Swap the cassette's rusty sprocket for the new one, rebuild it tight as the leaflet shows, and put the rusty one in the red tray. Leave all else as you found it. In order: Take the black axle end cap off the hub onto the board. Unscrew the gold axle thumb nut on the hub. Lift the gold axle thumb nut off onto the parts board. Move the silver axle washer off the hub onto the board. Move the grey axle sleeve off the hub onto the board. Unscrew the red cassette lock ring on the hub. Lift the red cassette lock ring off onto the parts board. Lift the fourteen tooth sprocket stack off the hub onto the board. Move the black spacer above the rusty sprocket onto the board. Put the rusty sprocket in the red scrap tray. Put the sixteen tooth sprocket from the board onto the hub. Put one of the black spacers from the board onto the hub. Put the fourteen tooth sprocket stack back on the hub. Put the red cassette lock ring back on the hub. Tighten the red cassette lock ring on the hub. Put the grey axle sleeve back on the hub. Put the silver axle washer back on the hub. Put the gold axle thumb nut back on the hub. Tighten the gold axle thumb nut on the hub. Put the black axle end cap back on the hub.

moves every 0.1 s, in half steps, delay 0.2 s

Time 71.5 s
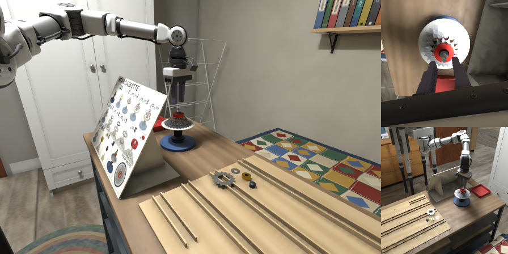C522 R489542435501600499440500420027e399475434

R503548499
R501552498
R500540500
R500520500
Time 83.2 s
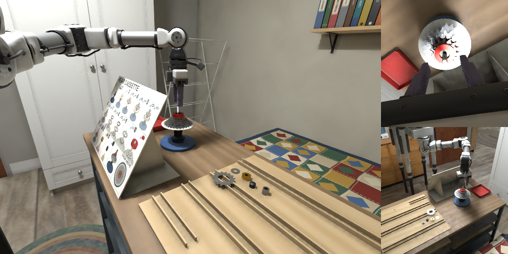C522 R489544435500600499527499404054e399489437

R500540500
R501530498
R500516500
hold
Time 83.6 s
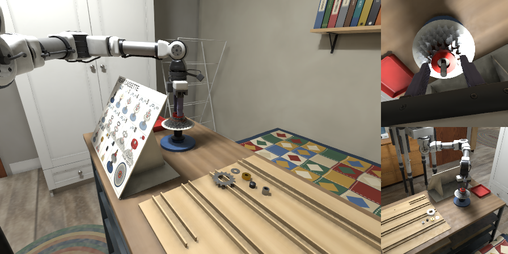C522 R489554435501600499528498404054e399494437

R500500500
R500500500500500500460
R500500500500500500460
R500500500500500500460
hold
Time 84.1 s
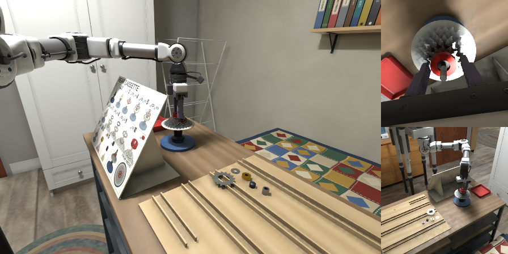C522 R489555435501600499527499404054e399495437

R500500500500500500460
R501498498500500500490
R501498498500500500490
R501498498500500500490
hold
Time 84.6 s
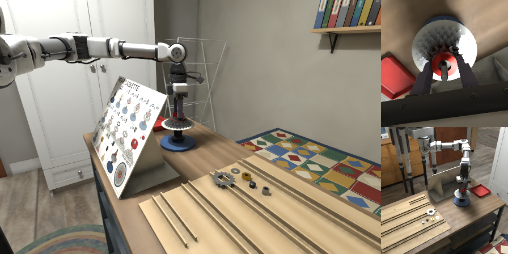C522 R489555435501600499528499404042e399495437

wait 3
R501498498500478500500
R501498498500452500500
R501498498500422500500
R501496498500400500500
R501496498499390502500
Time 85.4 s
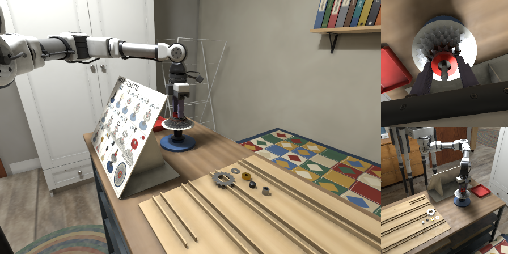C522 R489555435501600499549499413042e399495437

R501496498497388501500
R501496498500390500500
R501496498500390500500
R501496498498390499500
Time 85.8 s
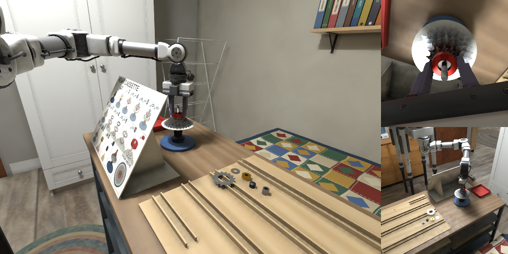C522 R489555435501600499597499476042e399493437

R501496498499390502500
R501496498499390502500
R501496498498390499500
R499496497498390499500
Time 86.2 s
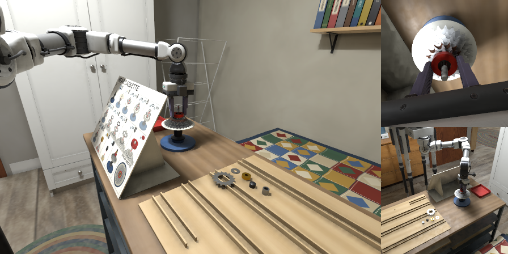C522 R489555435501600500584499554042e399490437

R499496497497390501500
R499496497497390501500
R499496497497390501500
R499496497497390501500
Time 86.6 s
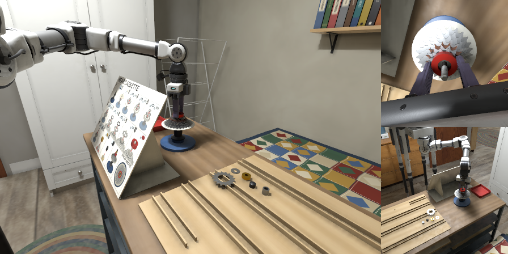C522 R490555435501600500518500598042e400487436

R499496497497390501500
R499496497497390501500
R499496497498390499500
R499496497498390499500
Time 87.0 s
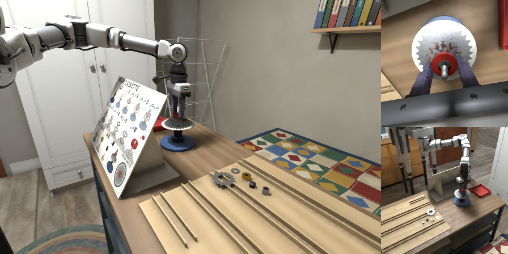C522 R490555436500600500440500580042e400483436

R499496497497390501500
R499496497497390501500
R499496497498390499500
R499498497500390500500
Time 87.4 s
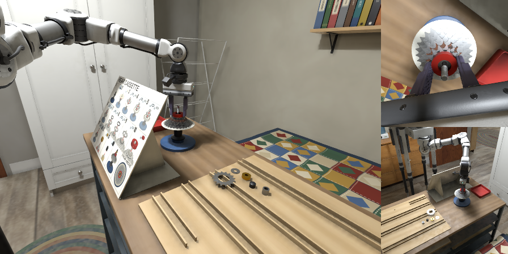C522 R490555436500600500401500510042e401479435

R500498496499390502500
R500498496497390501500
R499498497500394500500
R499498497499414502500
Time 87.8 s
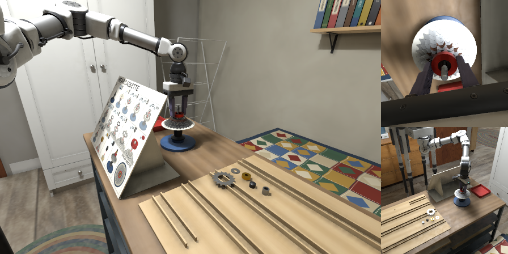C522 R490555436500600499425500434042e403474433

R499498497497438501500
R499498497500466500500
hold
R499498497497498501500
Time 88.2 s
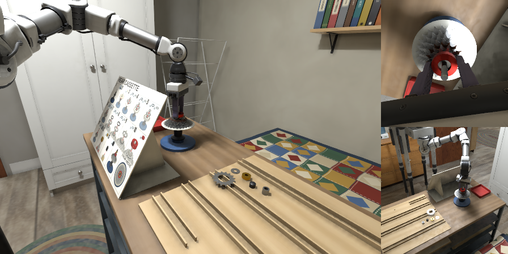C522 R490555436501600499472499404042e404469431

hold
hold
R500500500500500500500
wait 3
R500500500500500500514
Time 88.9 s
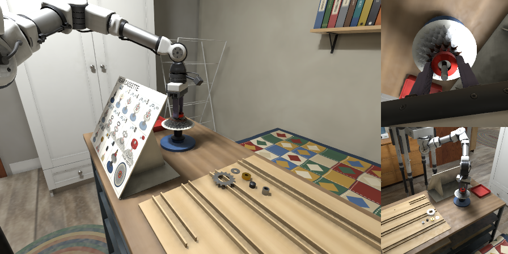C522 R490555436500600499475499403042e404469431

R500500500500500500507
hold
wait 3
R500500500500502500500
R499498497500520500500
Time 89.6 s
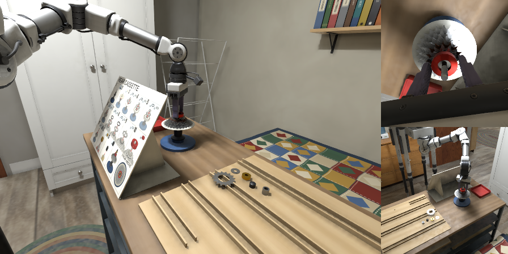C522 R490555436500600499475499403049e404469431

R499498497498542499500
R499500497498570499500
R500500500500594500500
R500500500500608500500
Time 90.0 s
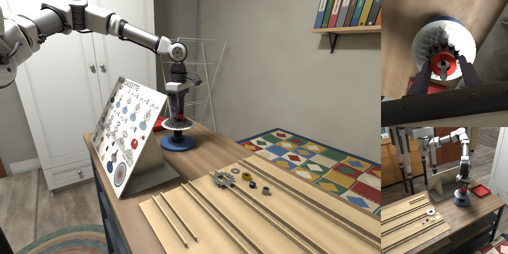C522 R489554435501600499460499408049e403470432

R499500502500610500500
R499500502501610498500
R500500500501610498500
R500500500501610498500
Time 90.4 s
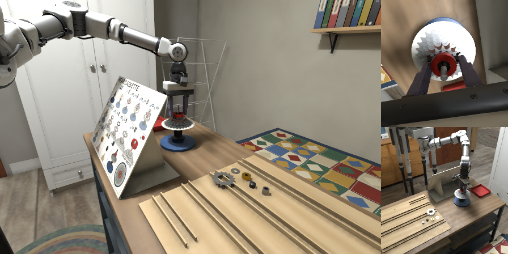C522 R489555435500600498408499461049e402475433

R502500501500610500500e497528507
R502500501500610500500
R501500498500610500500
R500500500501610498500
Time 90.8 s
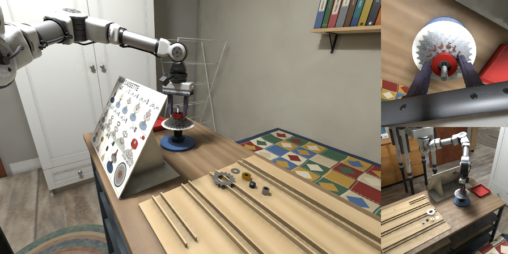C522 R489554435500600499409500541049e401480435

R500500500501610498500
R500502500500608500500
R500502500500610500500
R500500500500610500500
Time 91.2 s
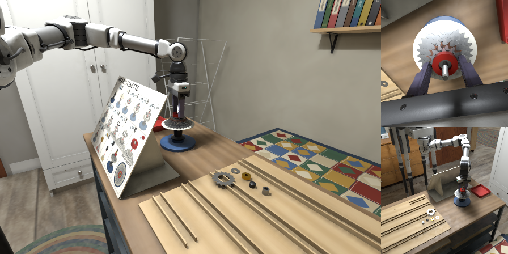C522 R489554435500600500468500595049e400484436

R500500500500610500500
R500500500500610500500
R500500500500610500500
R500500500498610499500
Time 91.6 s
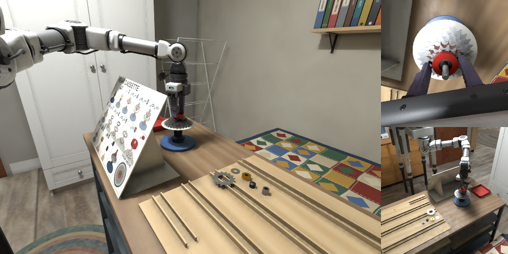C522 R489555435500600500547500588049e400487436

R500500500498610499500
R500500500501610498500
R500500500501610498500e499516502
R500500500500610500500
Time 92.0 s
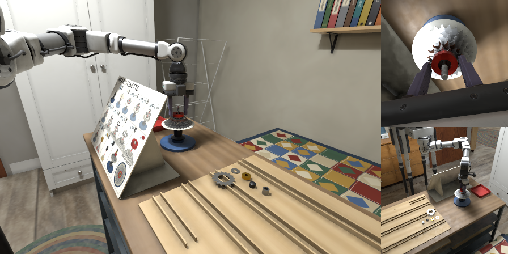C522 R489555435501600499597500525049e399490437

R502500501500610500500
R500500500500610500500
R500500500501608498500
R501500498501590498500
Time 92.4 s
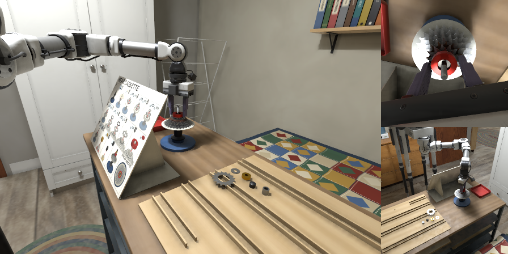C522 R489555435501600498584498446049e399493437

R500502500500568500500
R500502500500540500500
R500500500
hold
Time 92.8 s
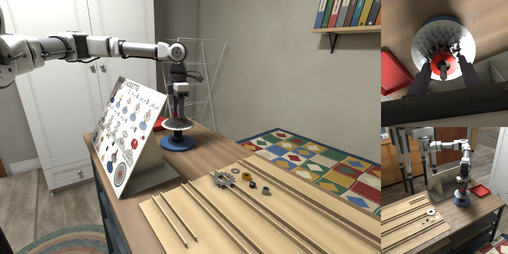C522 R489555435501600498532498405049e399494437

R500500500502500501460
R500500500502500501460
R500500500500500500460
hold
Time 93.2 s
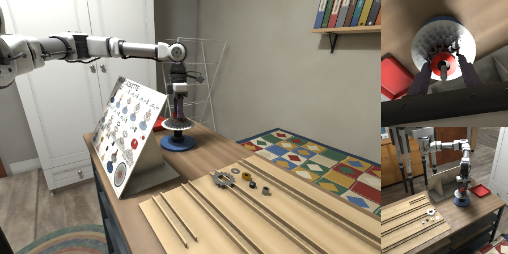C522 R489555435501600499526498403049e399494437

R500500500500500500460
R501500498500500500490
R501500498498500499490
R501500498500500500490
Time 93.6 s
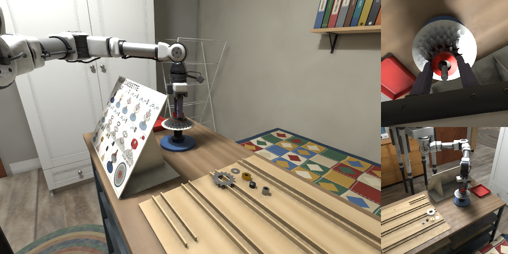C522 R489555435500600499526499403043e399494437

hold
hold
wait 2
R501500498500478500500
R501498498500450500500
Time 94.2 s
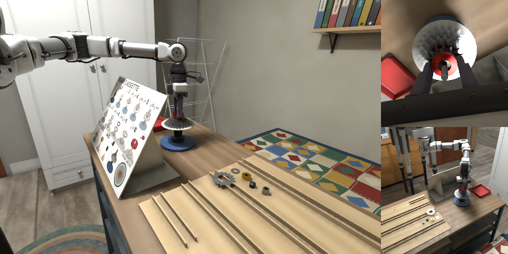C522 R489555435500600499526499403042e399494437

R501498498500422500500
R501498498500402500500
R501498498498390499500
R501498498498388499500
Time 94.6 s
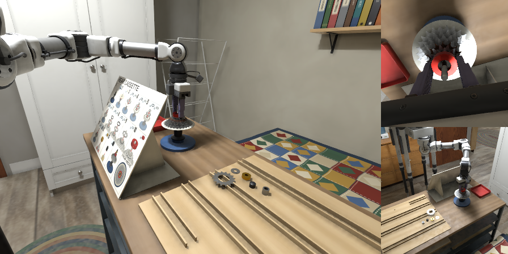C522 R489555435501600499556499417042e399493437

R501498498499390502500
R501498498497390501500e500496500
R501498498498390499500
R501498498500390500500
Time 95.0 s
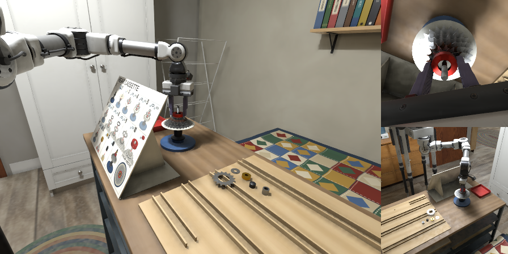C522 R489555435501600499599499484042e399491437

R501498498499390502500
R501498498498390499500
R499498497498390499500
R499498497499388502500
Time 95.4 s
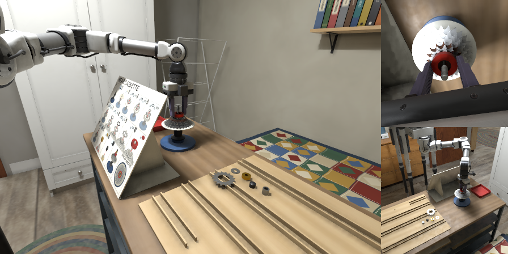C522 R489555435501600500579500562042e399489437

R499498497497390501500
R499498497498390499500
R499498497497390501500
R499498497497390501500
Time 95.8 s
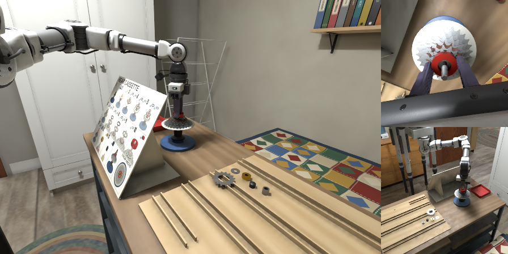C522 R490555435501600500508500600042e400486436

R499498497497390501500
R499498497497390501500
R499498497497390501500
R499498497497390501500
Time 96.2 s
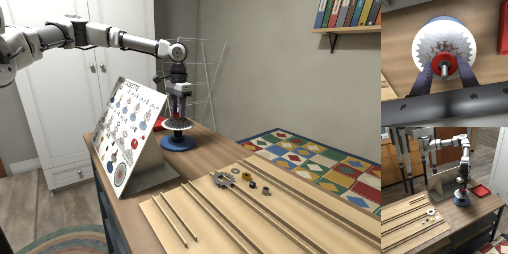C522 R490555436500600500433500574042e401482435

R499498497498390499500
R499498497500390500500
R499498497499390502500
R499498497497390501500
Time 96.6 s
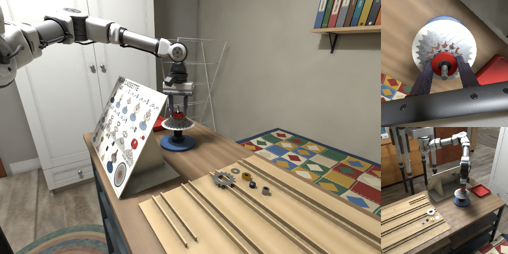C522 R490555436500600500400500501042e401478434

R499498497500390500500
R499498497499392502500
R499498497497412501500
R499498497499436502500
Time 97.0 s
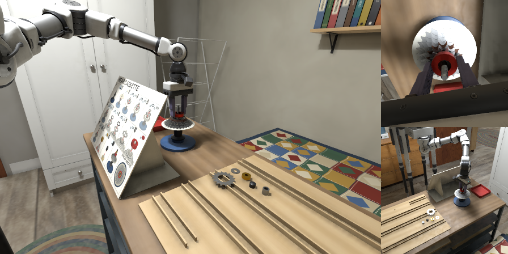C522 R490555436500600499431500427042e403472433

R499498497499466502500
hold
hold
R499498497498500499514
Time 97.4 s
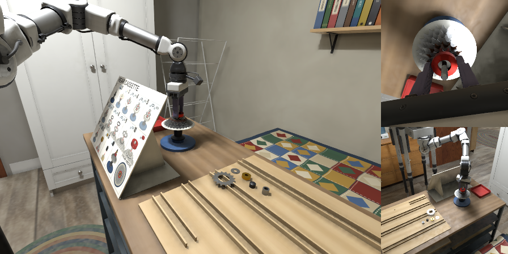C522 R490554435500600499474499403042e404469431

R499498497497500501507
hold
R498498499500502500500
R500500500500504500500
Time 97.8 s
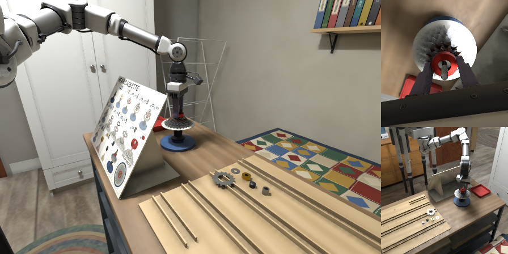C522 R490554435501600499475499403048e404469431

R500500500500524500500
R500502500500548500500
R500502500500576500500
R500500500500598500500
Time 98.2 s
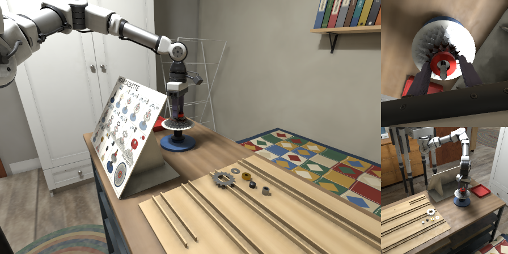C522 R490554435500600499468499405049e404469431

R499500502501608498500
R499500502499610497500
R500500500500610500500e494528508
R500500500500610500500
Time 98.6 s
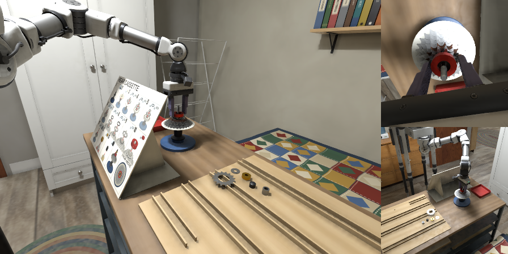C522 R489554435500600499416499446049e402473433

R500500500500610500500
R500500500501608498500
R503500499501610498500
R500500500500610500500
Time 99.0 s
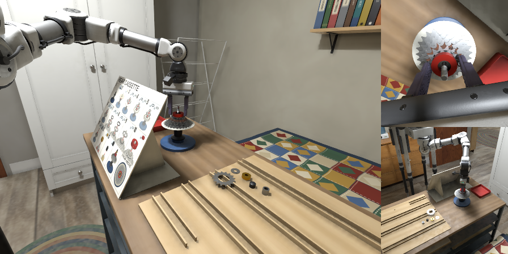C522 R489554435500600499403500525049e401479435

R500500500500610500500
R500500500500610500500
R500500500500610500500
R500500500499610497500e496524505
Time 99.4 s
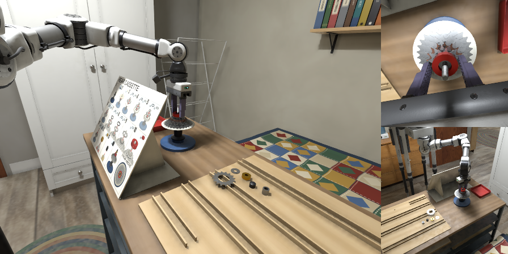C522 R489554435500600500453500588049e400483436

R502500501499610497500
R500502500500610500500
R500500500502610501500
R500500500500608500500
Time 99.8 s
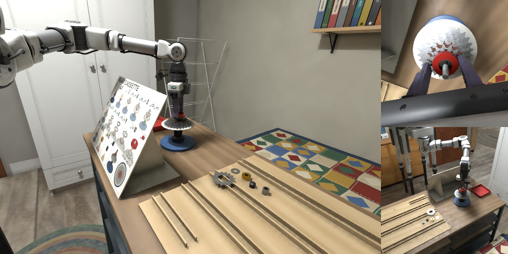C522 R489554435501600499532500595049e399487436

R500500500500608500500
R500502500500610500500
R500500500500610500500
R500500500501610498500
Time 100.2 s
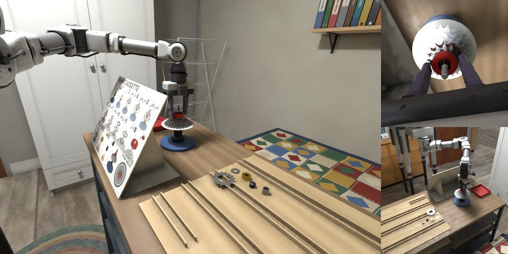C522 R489554435501600499591500541049e399489437

R500500500501610498500
R500500500500610500500e499518502
R500500500500610500500
R500502500500606500500
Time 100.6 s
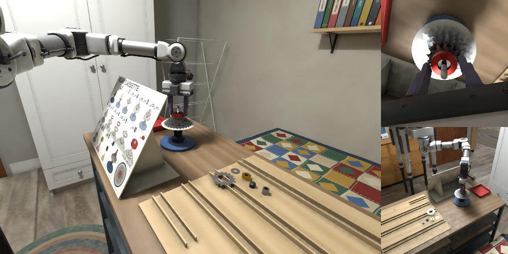C522 R489555435501600499592499461049e399492437

R500500500500588500500
R500500500500564500500
R500500500500534500500
hold
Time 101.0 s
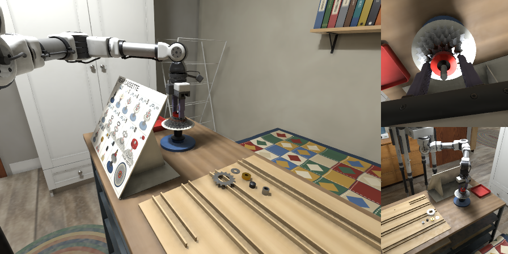C522 R489555435501600498540498409049e399495437

hold
R500500500500500500460
R500500500500500500460
R500500500500500500460
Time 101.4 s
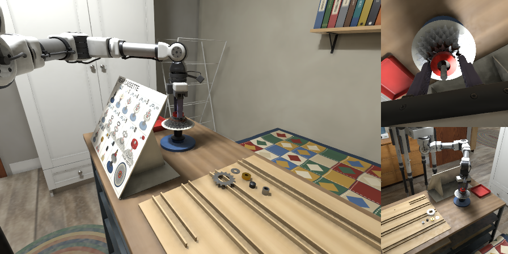C522 R489555435501600498526498403049e399495437

R500500500500500500460
R501500498500500500490
R501500498500500500490
R501500498500500500490
hold
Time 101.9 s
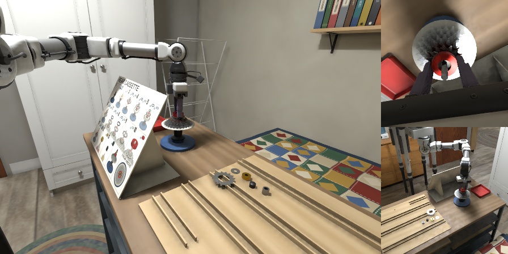C522 R489555435501600499526498403042e399495437

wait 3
R501500498500476500500
R501500498500450500500
R501498498500422500500
R501498498500402500500
R501498498499392502500
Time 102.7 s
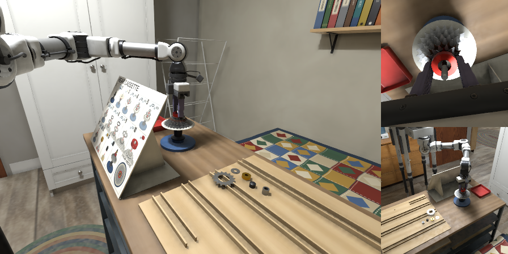C522 R489555435501600499549498413042e399494437

R501498498499390502500
R501498498500390500500
R501498498500390500500
R501498498499390502500
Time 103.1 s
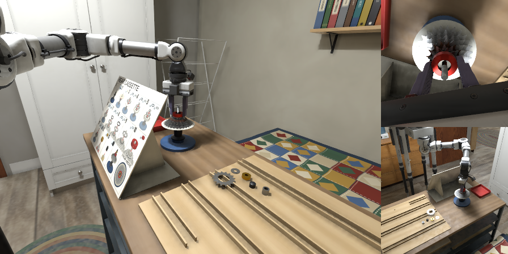C522 R489555435501600499597499474042e399492437

R501498498499390502500
R501498498499390502500
R501498498497390501500
R499498497497390501500
